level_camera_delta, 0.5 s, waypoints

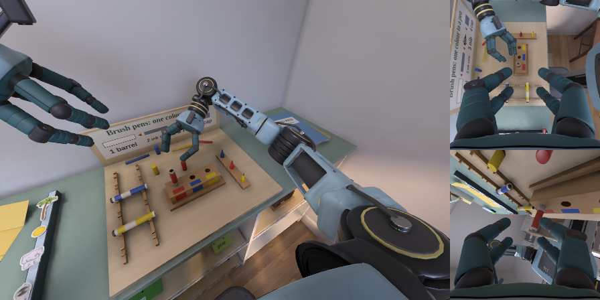R -150 318 344, -44 57 -70, 89 39 -24, 43, tips 19 -30 131, 19 30 131, -19 29 131, -19 -29 131. L -217 133 216, 49 82 29, 51 0 -86, 39, tips 19 28 131, 19 -28 131, -19 -28 131, -19 28 131. Base. Camera 469, 0 67 75, 100 0 0

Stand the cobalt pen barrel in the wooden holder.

R439492488564446563501t500500500i500500500m500500500r500500500 L500500500t500500500i500500500m500500500r500500500 B500500500
